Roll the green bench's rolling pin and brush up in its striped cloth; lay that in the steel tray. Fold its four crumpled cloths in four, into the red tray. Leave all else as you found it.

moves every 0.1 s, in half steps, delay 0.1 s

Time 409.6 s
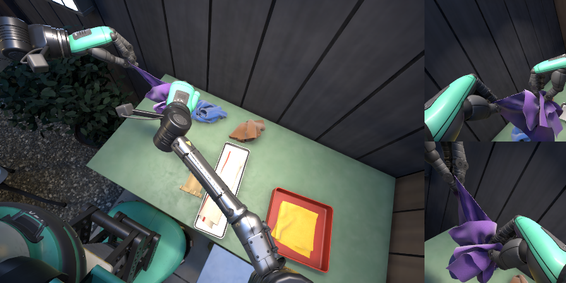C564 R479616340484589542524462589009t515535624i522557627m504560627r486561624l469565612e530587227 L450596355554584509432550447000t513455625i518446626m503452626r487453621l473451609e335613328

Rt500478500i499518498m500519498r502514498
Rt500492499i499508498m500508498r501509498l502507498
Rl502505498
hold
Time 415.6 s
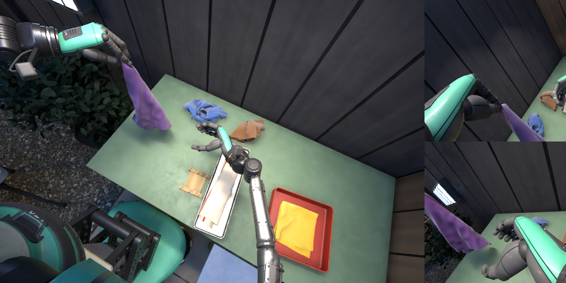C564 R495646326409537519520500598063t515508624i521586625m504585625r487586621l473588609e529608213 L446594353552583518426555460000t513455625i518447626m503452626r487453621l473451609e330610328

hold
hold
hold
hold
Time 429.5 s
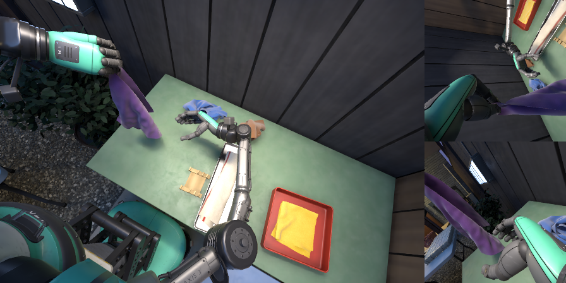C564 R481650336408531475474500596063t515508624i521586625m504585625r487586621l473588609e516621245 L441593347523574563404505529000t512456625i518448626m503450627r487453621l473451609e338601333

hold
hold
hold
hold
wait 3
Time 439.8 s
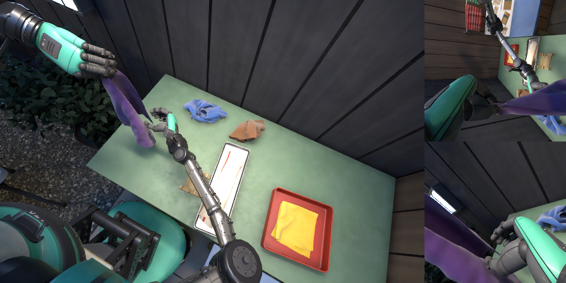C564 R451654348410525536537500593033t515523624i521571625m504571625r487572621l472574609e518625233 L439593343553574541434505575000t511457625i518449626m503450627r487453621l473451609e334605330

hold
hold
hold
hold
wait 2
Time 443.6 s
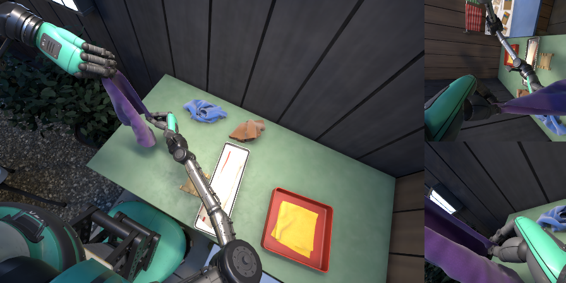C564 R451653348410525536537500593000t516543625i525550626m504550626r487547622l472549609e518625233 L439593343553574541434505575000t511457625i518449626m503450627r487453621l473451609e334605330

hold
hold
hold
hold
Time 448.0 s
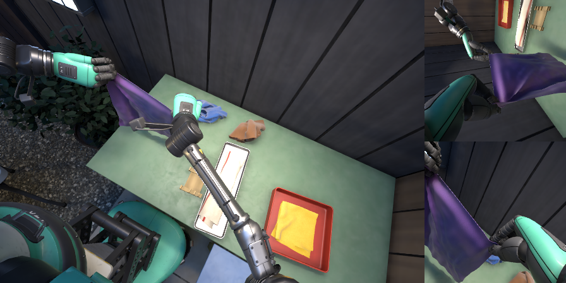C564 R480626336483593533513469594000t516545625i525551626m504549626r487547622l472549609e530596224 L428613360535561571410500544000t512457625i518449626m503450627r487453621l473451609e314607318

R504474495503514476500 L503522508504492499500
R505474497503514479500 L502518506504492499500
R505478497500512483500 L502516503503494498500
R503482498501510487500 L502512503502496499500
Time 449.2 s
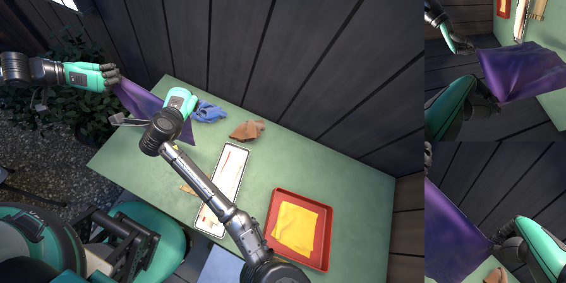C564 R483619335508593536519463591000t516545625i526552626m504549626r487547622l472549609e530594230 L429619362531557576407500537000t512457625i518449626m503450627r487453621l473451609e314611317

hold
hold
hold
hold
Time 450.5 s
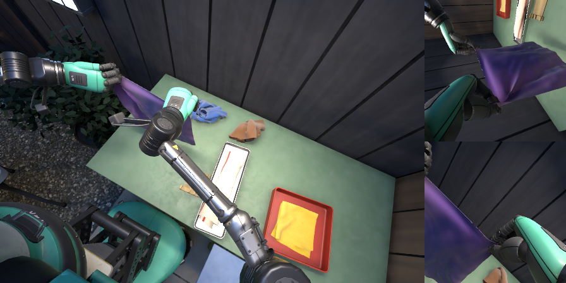C564 R483619335508593536519463591000t516545625i526552626m504549626r487547622l472549609e530594230 L429619362531557576407500537000t512457625i518449626m503450627r487453621l473451609e314611317

R511500527e497492514 L512502528
R514498532497500499500 L515502533
R515498533496500501500 L516502535503500498500
R514500534496500501500 L516504535
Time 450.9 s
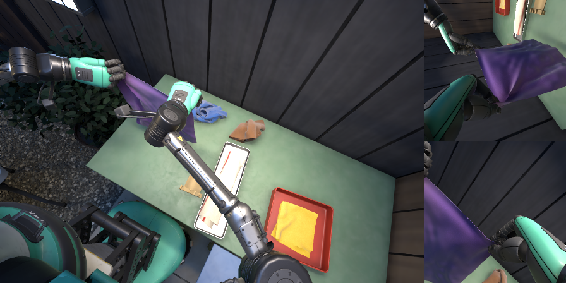C564 R485619340508593535519464591000t516545625i526552626m504549626r487547622l472549609e529593233 L431619368531557577407500537000t512457625i518449626m503450627r487453621l473451609e318613319

R514500534497500499500 L516504535504498499500
R512500533497500499500 L518504534504498499500
R513500530497500502500 L517506532
R514500527497500502500 L517506532503500498500
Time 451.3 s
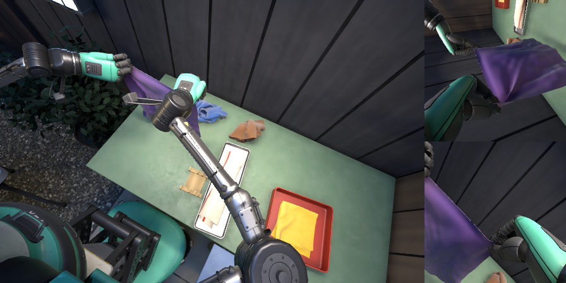C564 R488619347507594532519467592000t516545625i526552626m504549626r487547622l472549609e527593238 L435620375530555578407499537000t512457625i518449626m503450627r487453621l473451609e323615321

R514502527496500501500 L517508532503500498500
R514506527496500501500 L514514532504500499500
R512512525496500501500 L513518530504500499500
R510514522496500501500 L512520525503500498500
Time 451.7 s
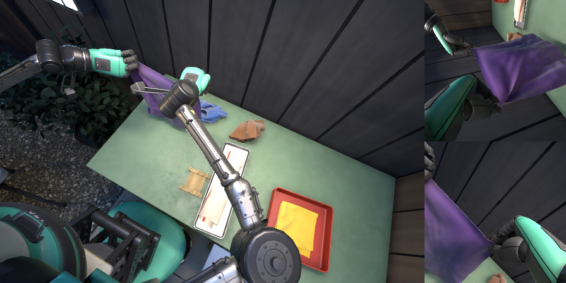C564 R490620352506595529520470593000t516545625i526552626m504549626r487547622l472549609e526593243 L438621381531553579407500537000t512457625i518449626m503450627r487453621l473451609e328617323

R510514518496500501500 L510518522503500498500
R506510513 L508516516503500498500
R504506507498500501500 L505512511
R502502503
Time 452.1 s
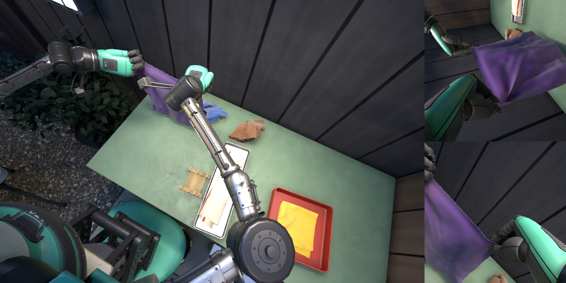C564 R493623357506596526520474594000t516545625i526552626m504549626r487547622l472549609e524593246 L441626387532551580407500537000t512457625i518449626m503450627r487453621l473451609e331619324

hold
L500500500
hold
hold
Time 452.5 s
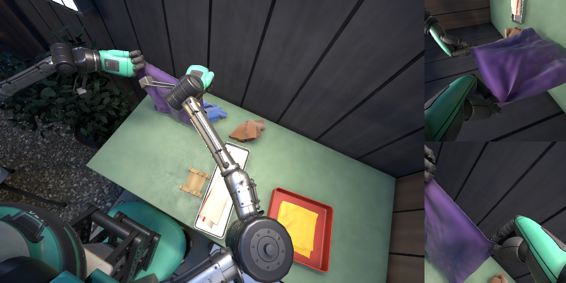C564 R493623358505597525520474595000t516545625i526552626m504549626r487547622l472549609e524593246 L441627387532550580407500537000t512457625i518449626m503450627r487453621l473451609e331619324

hold
hold
R498504497 L497504495
R496510491 L494510492
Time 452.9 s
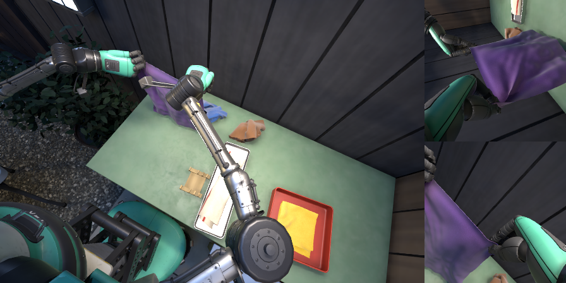C564 R493623358505597525520474595000t516545625i526552626m504549626r487547622l472549609e524593246 L441627387532550580407500537000t512457625i518449626m503450627r487453621l473451609e331620324

R493518486 L493516486
R493522483e507500486 L491520480
R490526478e508504483 L488524475
R488528475 L485526471
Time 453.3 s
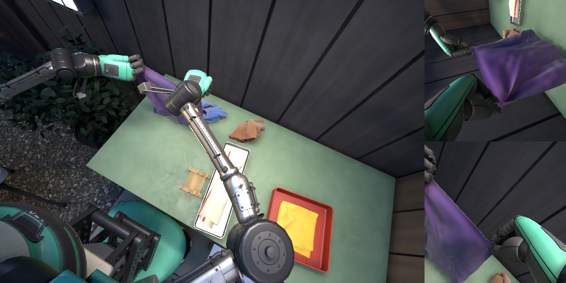C564 R491627355505597525520474594000t516545625i526552626m504549626r487547622l472549609e525594244 L440630385532550580407500537000t512457625i518449626m503450627r487453621l473451609e329620322

R485528471500498500500 L484528470
R487528470 L484526470
R485528471 L483524468498500501500
R485526471 L484522465
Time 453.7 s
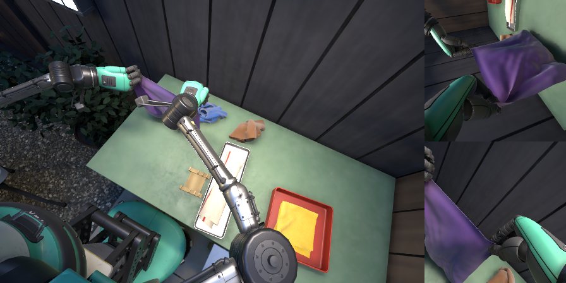C564 R489632350505597526519474595000t516545625i526552626m504549626r487547622l472549609e526597240 L437636379532550580407500537000t512457625i518449626m503450627r487453621l473451609e323621318

R486526468 L484522465498500501500
R486526468 L482522466497500502500
R486526468 L482524466
R484526470 L485524467
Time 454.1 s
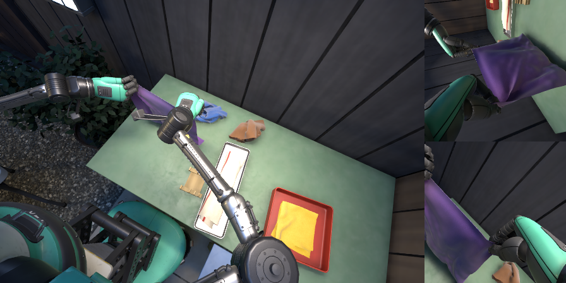C564 R486638344505597526519474595000t516545625i526552626m504549626r487547622l472549609e527599237 L433640372531552580407500537000t512457625i518449626m503450627r487453621l473451609e318621315

R484526470 L483524468496498501500
R484526470 L483524468494498502500
R484526470e503504486 L483524468494500502500
R486528468 L486524468495500503500
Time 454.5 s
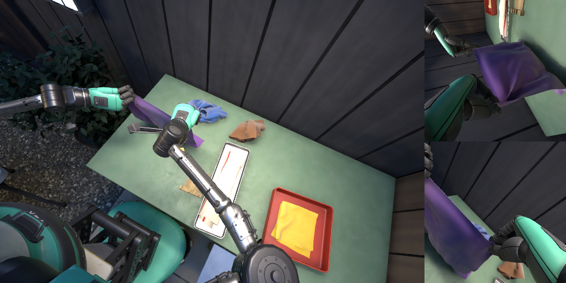C564 R483643338505597526519474595000t516545625i526552626m504549626r487547622l472549609e528602233 L430645366531554579407500537000t512457625i518449626m503450627r487453621l473451609e314621311

R487528470 L484526470495500503500
R485530471 L483526468494500502500
R484528470 L483526468494500502500
R486526468 L484524470494500502500
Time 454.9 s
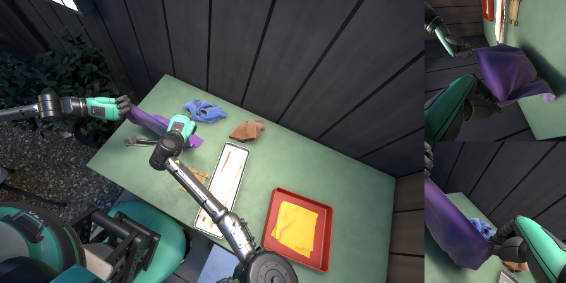C564 R480649332505597526519474595000t516545625i526552626m504549626r487547622l472549609e528603230 L427651359530557576407499537000t512457625i518449626m503450627r487453621l473451609e310620308

R486528468 L484526470494500502500
R484528470 L484526470495500503500
R484528470 L484526470495500503500
R484528470 L486526468494500502500
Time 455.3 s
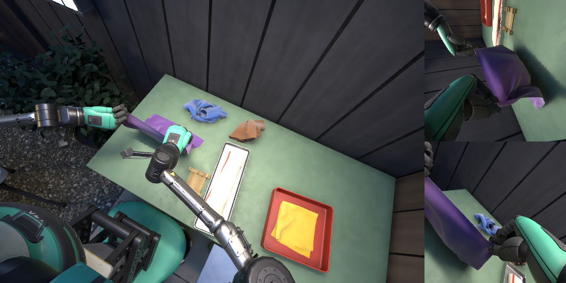C564 R476656325505597525519474595000t516545625i526552626m504549626r487547622l472549609e528606227 L423657352529561574407500537000t512457625i518449626m503450627r487453621l473451609e307618305

R486528468 L486526468494500502500
R486528468 L484526470494500502500
R486526473 L486524473495500503500
R487524477e498508494 L489522476495500503500
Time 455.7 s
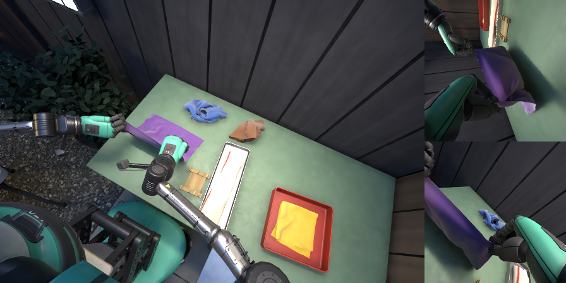C564 R473661319505597525519474595000t516545625i526552626m504549626r487547622l472549609e528609224 L420663345528564571407500537000t512457625i518449626m503450627r487453621l473451609e304617302

R490518482e501502497 L490518482
R494512487 L492512488
L497506495498500501500
L499500498
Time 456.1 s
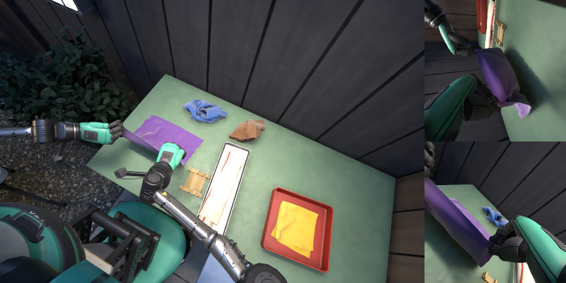C564 R471666315505597525519474595000t516545625i526552626m504549626r487547622l472549609e527610223 L418667341527566570407499537000t512457625i518449626m503450627r487453621l473451609e303617300

hold
hold
hold
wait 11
R503500501 L502500503497500499500
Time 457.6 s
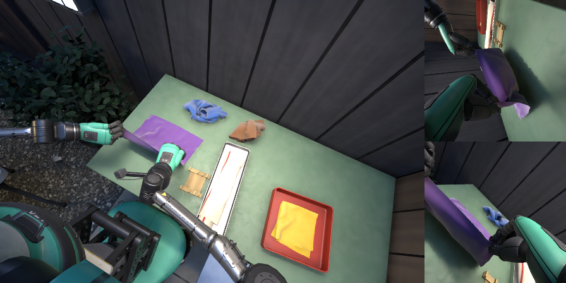C564 R471666315505597525519474595000t516545625i526552626m504549626r487547622l472549609e527610223 L418667341527567569407499537000t512457625i518449626m503450627r487453621l473451609e303616301

R506500505496500501500 L506500505494500502500
R509500513491502501500 L509500513491498504500
R510500518489502502500 L512500518485498506500
R513504520488500503500 L516500523480500506500
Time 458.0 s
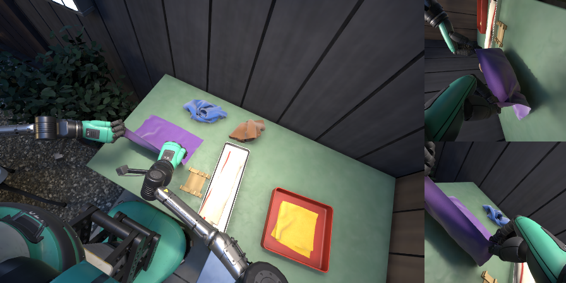C564 R472666316505598521520478595000t516545625i526552626m504549626r487547622l472549609e527610224 L419667343525571566407499536000t512457625i518449626m503450627r487453621l473451609e304617302

R516504523487500502500 L517500525480500506500
R517504525487500502500 L518502526480500506500
R515506526485500503500 L518502526478500507500
R516508528485500503500 L519502528478500507500
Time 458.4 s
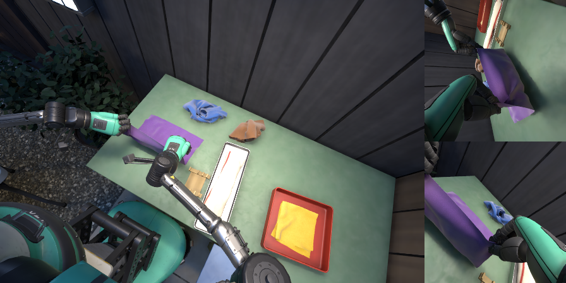C564 R475667321503599512520487597000t516545625i526552626m504549626r487547622l472549609e527609228 L423668348522581555407500536000t512457625i518449626m503450627r487453621l473451609e310620307

R516506528485500503500 L519504528478500507500
R518508526486500505500 L520508530478502507500
R517512529486500505500 L519510531479502505500
R519516531485500503500e491492533 L520514533479500505500
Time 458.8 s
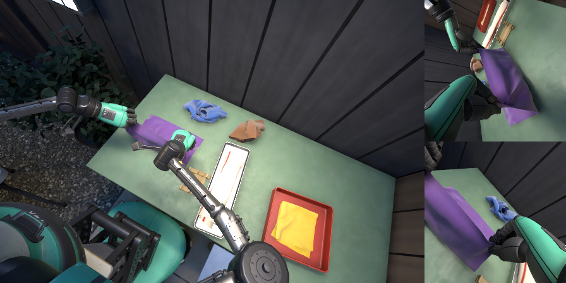C564 R479669326500600501521499598000t516545625i526552626m504549626r487547622l472549609e526608233 L427669353518589541407501537000t512457625i518449626m503450627r487453621l473451609e318624313

R519520531484500501500 L520518533479500505500
R520520530485500503500 L521520534479500505500
R520524530485500503500 L520522533479500505500
R517522529487500502500 L520522533479500505500
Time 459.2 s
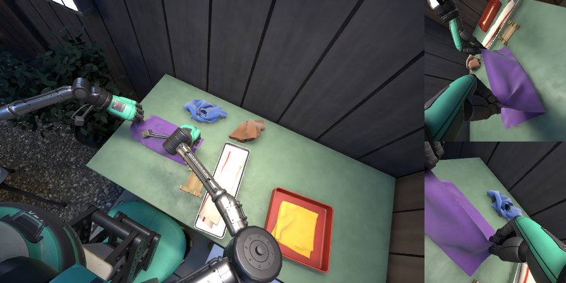C564 R483673332498599490520510597000t516545625i526552626m504549626r487547622l472549609e524607240 L431674359515595527407504537000t512457625i518449626m503450627r487453621l473451609e328627317

R515524529487500502500 L519522531481500503500
R516524528485500503500 L515524529483500504500
R515524526485500503500 L514524527485500503500
R514526524487500502500 L515526526487502502500
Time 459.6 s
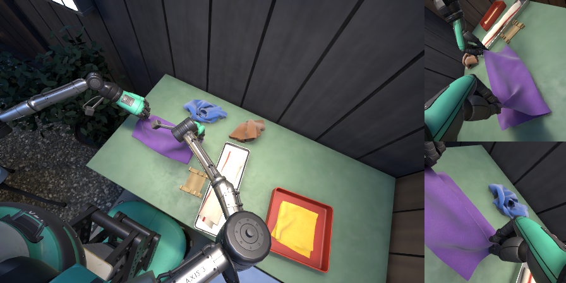C564 R486679337496598479520521596000t516546625i526552626m504549626r487547622l472549609e520608247 L434679365512598514407506536000t512457625i518449626m503450627r487453621l473451609e339629321

R513528523487500502500 L515528526487502502500
R513528520488500503500 L513526523488500503500
R510524518489500502500 L511522519489500502500
R508518512493500500500 L509516513491500501500
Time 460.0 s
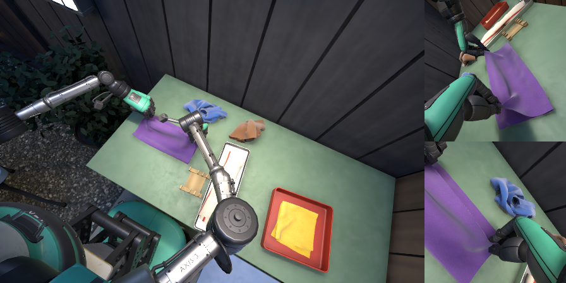C564 R489684342493595470519531593000t516546625i526552626m504549626r487547622l472549609e515610254 L437684370510599504407508536000t512457625i518449626m503449627r487453621l473451609e350630323

R504512509496500501500 L506512508494500502500
R503506505 L502506503
hold
hold
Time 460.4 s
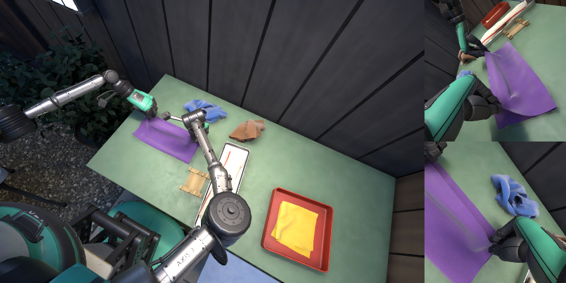C564 R490687343493594467519534592000t516546625i526552626m504549626r487547622l472549609e512612257 L438687371509600500407509536000t512457625i518449626m503449627r487453621l473451609e356630324

R499500498
hold
hold
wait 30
R501502502497500499500 L499502503
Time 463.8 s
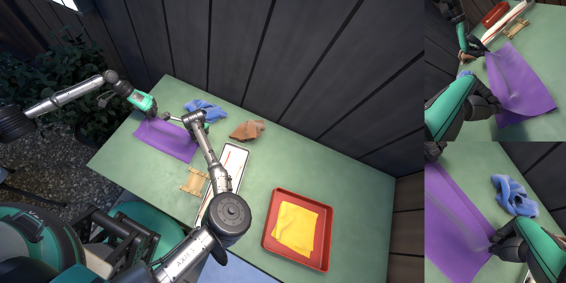C564 R490687343493594467519533592000t516546625i526552626m504549626r487547622l472549609e512612257 L438687371509600500407509536000t512457625i518449626m503449627r487453621l473451609e355630324

R502506503 L501506504
R502510506 L503510508
R503512508498500501500 L504512509
R507514510497500499500 L505514511
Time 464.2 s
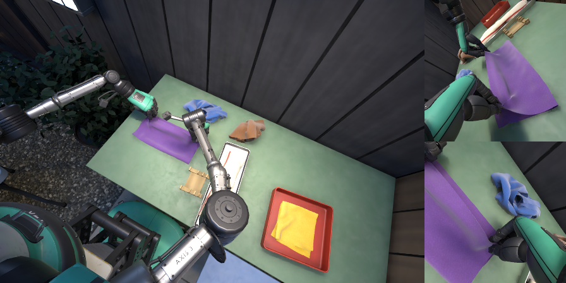C564 R490688344493594466519535592000t516546625i526552626m504549626r487547622l472549609e511612258 L438688372509600500407509536000t512457625i518449626m503449627r487453621l473451609e357630324

R508518512497502499500 L505518511
R505518511497500499500 L505518511500502500500
R504514509497500499500 L504514509
R504510507 L503510508
